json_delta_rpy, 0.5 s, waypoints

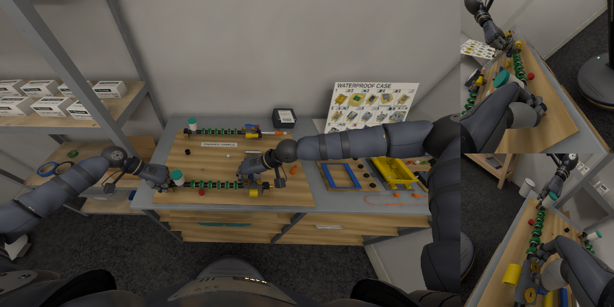R 439 -60 84, 1 0 -100, 16 99 0, 11, tips 12 34 123, 24 60 124, 6 60 125, -10 42 56, -22 42 51. L 421 285 41, 2 -2 -100, 0 100 -2, 0, tips 35 -65 102, 20 -42 64, 5 -40 64, -10 -37 59, -22 -37 55. Base. Head 2 50. Camera 125 1 630, 64 2 -77, 3 -100 0

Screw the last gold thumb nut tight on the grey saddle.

{"right": {"position": {"x": 0.0, "y": 1.4, "z": -0.1}, "rotation": {"roll": 0.1, "pitch": 0.3, "yaw": -26.2}, "grip": 0.00, "thumb": {"thumb_x": 8.4, "thumb_y": 16.8, "thumb_z": -5.7}, "index": {"index_x": -1.9, "index_y": -7.1, "index_z": -3.0}, "middle": {"middle_x": 0.4, "middle_y": -8.4, "middle_z": -3.6}, "ring": {"ring_x": -0.5, "ring_y": 1.0, "ring_z": -0.5}, "little": {"little_x": 0.3, "little_y": 0.0, "little_z": -0.2}}, "left": {"position": {"x": -1.2, "y": 1.7, "z": -10.1}, "rotation": {"roll": 1.0, "pitch": 0.9, "yaw": 0.0}, "thumb": {"thumb_x": -0.2, "thumb_y": -0.7, "thumb_z": 0.2}, "index": {"index_x": 0.0, "index_y": 0.0, "index_z": -0.1}, "middle": {"middle_x": 1.0, "middle_y": -2.0, "middle_z": 2.0}, "ring": {"ring_x": 0.0, "ring_y": 0.0, "ring_z": -0.1}, "little": {"little_x": 0.6, "little_y": -0.3, "little_z": 0.1}}, "head": {"pan": 0.1, "tilt": 0.0}}
